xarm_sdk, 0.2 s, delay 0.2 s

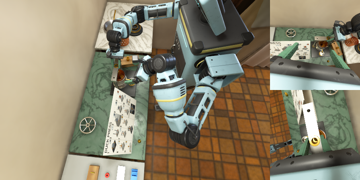R 524 24 1046, 8 42 -90, 98 -19 0, 36. L 421 201 1247, 61 -28 -75, -42 -91 0, 110. Base. Camera 427 522 1801, -3 -37 -93, -100 8 0
right.set_servo_cartesian([523.9, 23.5, 1046.3, -179.9, -25.3, 79.2])
right.set_gripper_position(277)
left.set_servo_cartesian([421.3, 201.1, 1246.7, -179.9, -41.8, -24.6])
left.set_gripper_position(848)
base.move(0.0, 0.0, 0.0)

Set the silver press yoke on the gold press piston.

right.set_servo_cartesian([522.9, 22.8, 1044.7, -179.9, -25.5, 79.2])
right.set_gripper_position(200)
left.set_servo_cartesian([420.4, 201.0, 1247.2, -179.9, -41.8, -24.7])
left.set_gripper_position(850)
base.move(0.0, 0.1, 0.0)
